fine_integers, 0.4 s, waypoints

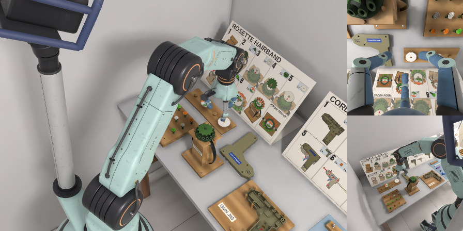R 489 173 960, -2 -1 -100, 50 87 -2, 67, tips 0 -41 147, 36 21 147, -36 21 147. Base. Camera -145 -451 1959, 36 53 -76, 83 -56 0
48936,17255,95977,-8083,-30219,192,6662,0,-4099,14663,3564,2089,14662,-3611,2070,14672,0,0,0

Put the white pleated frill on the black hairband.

54597,20046,85791,-8101,-30301,98,6751,0,-4081,14667,3521,2055,14668,-3656,2114,14676,3,0,0
